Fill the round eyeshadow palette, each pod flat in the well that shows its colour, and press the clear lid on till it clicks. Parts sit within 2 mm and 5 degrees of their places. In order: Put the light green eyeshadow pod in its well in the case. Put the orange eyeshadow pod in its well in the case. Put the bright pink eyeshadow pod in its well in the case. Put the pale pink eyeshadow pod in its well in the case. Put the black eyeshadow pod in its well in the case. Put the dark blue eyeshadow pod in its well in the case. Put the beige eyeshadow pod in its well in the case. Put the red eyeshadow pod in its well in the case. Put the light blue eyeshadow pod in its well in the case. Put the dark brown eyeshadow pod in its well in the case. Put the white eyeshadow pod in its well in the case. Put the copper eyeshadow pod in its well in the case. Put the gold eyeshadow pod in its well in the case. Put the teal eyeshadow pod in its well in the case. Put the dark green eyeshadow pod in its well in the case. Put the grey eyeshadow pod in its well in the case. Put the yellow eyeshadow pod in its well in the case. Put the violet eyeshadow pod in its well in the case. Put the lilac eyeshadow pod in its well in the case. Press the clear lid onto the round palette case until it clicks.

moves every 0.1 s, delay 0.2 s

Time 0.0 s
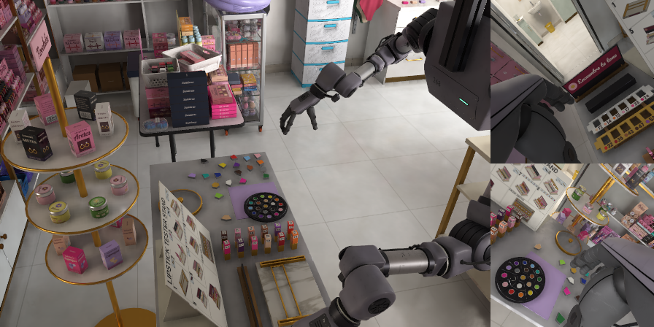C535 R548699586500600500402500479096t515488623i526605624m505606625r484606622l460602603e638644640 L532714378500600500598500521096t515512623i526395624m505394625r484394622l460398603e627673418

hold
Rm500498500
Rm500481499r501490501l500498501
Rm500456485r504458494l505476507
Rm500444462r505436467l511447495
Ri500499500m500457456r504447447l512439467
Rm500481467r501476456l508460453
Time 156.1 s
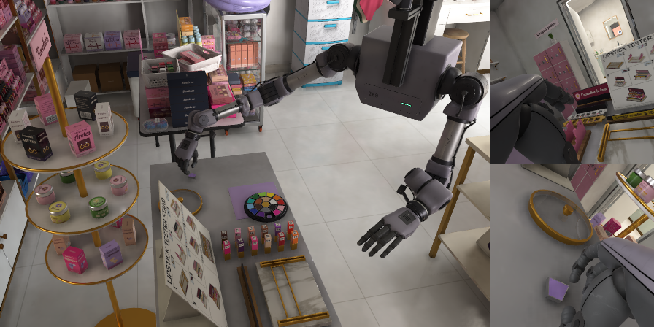C535 R439769614500600500453500412018t516523608i523569609m505543574r489540566l473538559e523698656 L588719463447584486563549560096t515512623i526395624m505394625r484394622l460398603e663731544

R505512490500499500500
R502512495t500502500i500499500
R500508499t500505500i500495500
R500504500
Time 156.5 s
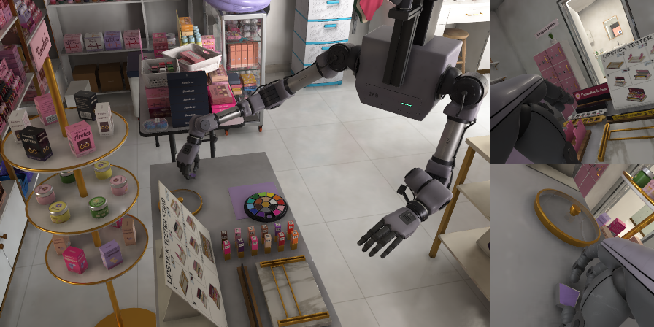C535 R441774611500600500454500411017t516524608i523569609m505543574r489540566l473538559e524701653 L588719462447584486563549560096t515512623i526395624m505394625r484394622l460398603e663731544

Ri500495500
Ri500498500
Rt500499499m500500499
Rt500501499i500496498m500500497r500500498l500500498
Rt501503498i500495497r500500497
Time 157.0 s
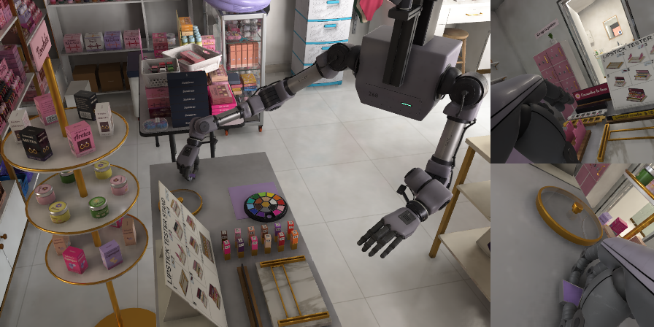C535 R441775611500600500454500411012t516527608i522565610m505543574r489540566l473538559e524702652 L588719463447584486563549560096t515512623i526395624m505394625r484394622l460398603e663731544

Ri500496498m500500497l500500497
R500494500t501506499i500495499m500500497r500500497
R501483499m500500497r500500497l500500498
R509477493501499500500m500500497l500500498
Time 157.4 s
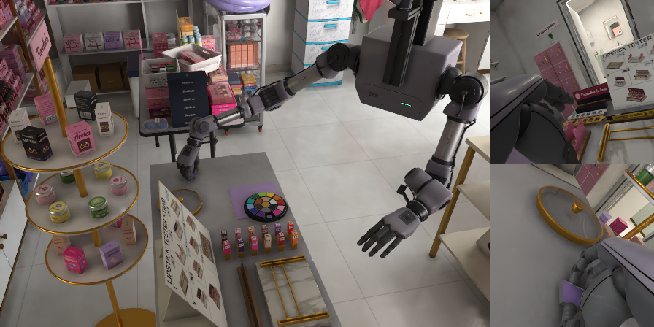C535 R441774611500600500454500411011t516527607i522563609m505543570r489540563l473538557e524701653 L588719462447584486563549560096t515512623i526395624m505394625r484394622l460398603e663731544

R521477483501496500500t500506499i499494498m500500497r500500497l500500498
R534485472501494500500
R541493466502493500500m500500497r500501497l500501498
R545498462502492499500
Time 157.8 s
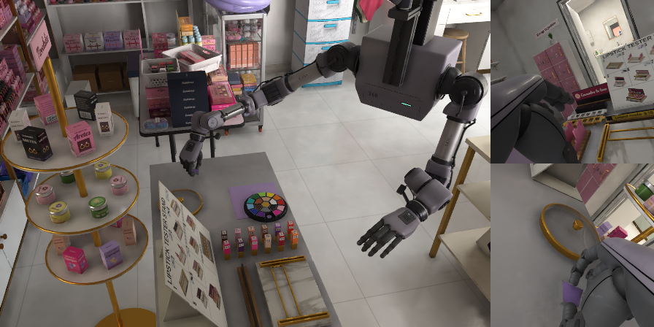C535 R451765602499600502460502408010t515528608i522563610m505543567r489541559l473538554e528700663 L588719463447584487563549560096t515512623i526395624m505394625r484394622l460398603e663731544

R546500462502492499500
R546500462502492500500t502506498m500501498r500501498l500501498
R546501462502491500500
R546500461502491499500
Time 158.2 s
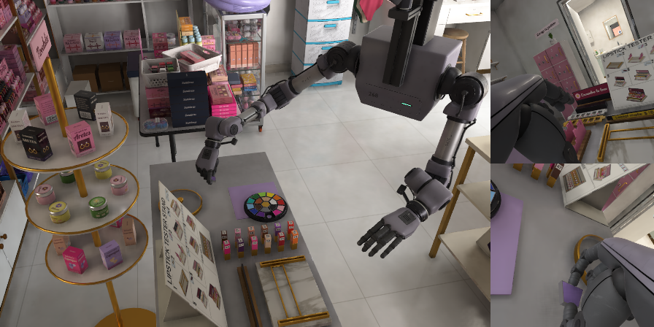C535 R469764588499600506469505405010t515528608i522563610m505544564r488542557l473539553e536708662 L588719463447584487563549560096t515512623i526395624m505394625r484394622l460398603e663731544

R546500460502492499500
R547500461502492499500
R546500462502492499500
R545500462502491500500
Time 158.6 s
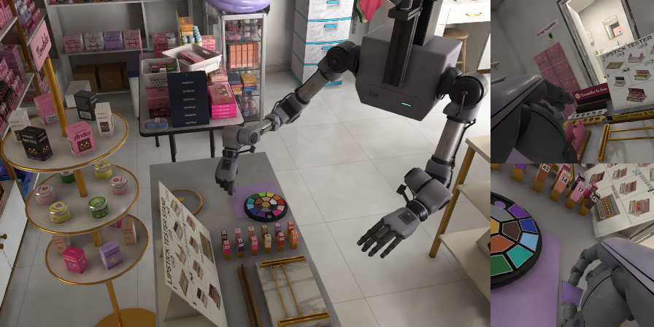C535 R489765572498600508481508402011t515528608i522563610m505544563r488542556l472540551e547721651 L588719463447584486563549560096t515512623i526395624m505394625r484394622l460398603e663731544

R545500462503491500500
R545501463503492499500
R544502464503493499500
R535504470502494499500
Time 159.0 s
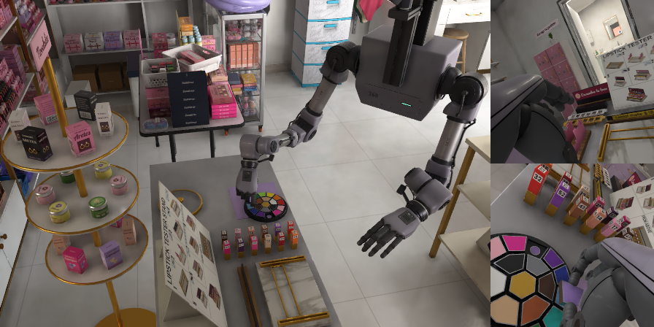C535 R508765556498599512494511401011t515528608i522563610m505544563r488542556l472540551e564731630 L588719463447584486563549560096t515512623i526395624m505394625r484394622l460398603e663731544

R524507480501495499500
R512507490
R505504496501499500500
R502502498
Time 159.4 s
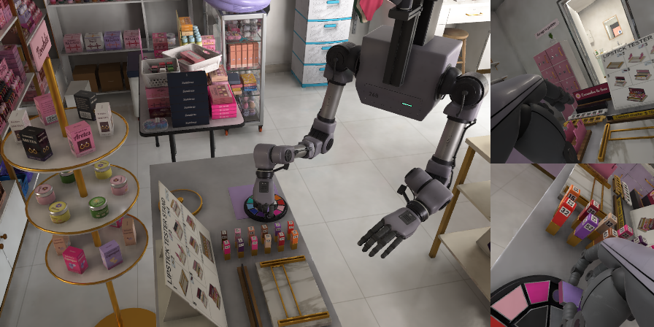C535 R520767547498599513501513401011t515528608i522563610m505544563r488542556l472540551e575732618 L588719463447584486563549560096t515512623i526395624m505394625r484394622l460398603e663731544

hold
hold
hold
hold
R500506500500501500500
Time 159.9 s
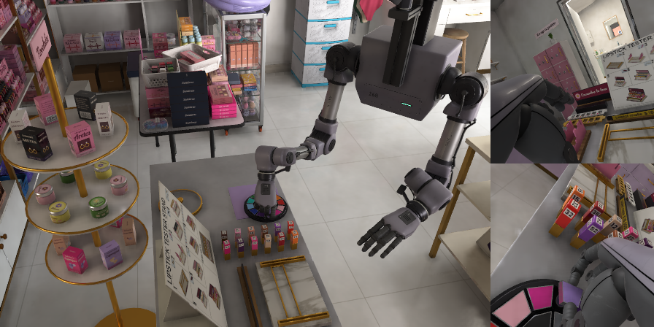C535 R520767547497599514501514401011t515528608i522563610m505544563r488542556l472540551e576732617 L588719463447584487563549560096t515512623i526395624m505394625r484394622l460398603e663731544

R499511500501502500500t501504499i500495498r500501500l500501500
R500509500t500501499i500498499r500501500l500501500
Rt500499500i500501500r500499500l500499500
R500501500r500499500l500499500
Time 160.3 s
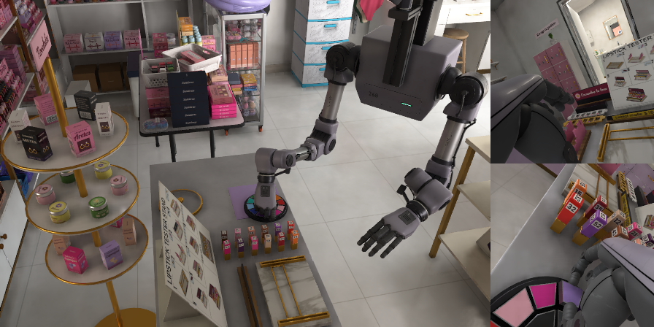C535 R520771547498599515499515401011t515528608i522563610m505544563r488543556l472540551e576732617 L588719463447584486563549560096t515512623i526395624m505394625r484394622l460398603e663731544

Rt500499500i500501500
Rt500499500i500501500
Rt500497500i500503500
hold
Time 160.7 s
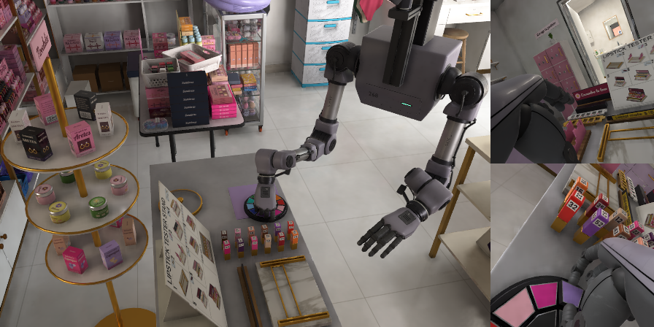C535 R520771547498599515499515401013t515526608i522565610m505544563r488542556l472539551e576732617 L588719463447584486563549560096t515512623i526395624m505394625r484394622l460398603e663731544

Rt500499500m500500502r500500502l500500502
Rt500501500m500499506r500499505l500499505
R499498500t500501500i500501499m500498507r500500506
R498489500500501500500m500499507r500499506l500499505
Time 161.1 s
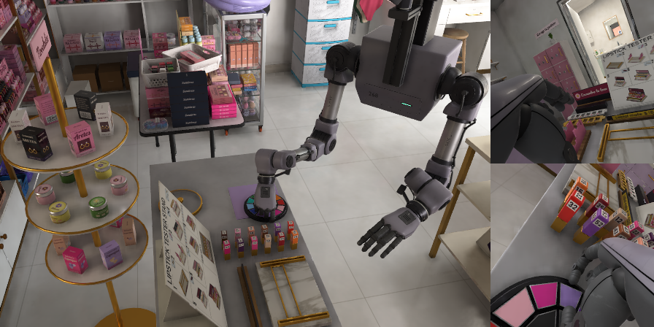C535 R520771547498599515499515401016t515524608i523567610m505544565r488542558l473539553e576732617 L588719463447584486563549560096t515512623i526395624m505394625r484394622l460398603e663731544

R494479501500503501500m500500505r500499505l500499504
R480478505499508501500r500499504
R464483510498513501500m500501502
R450490513497518502500
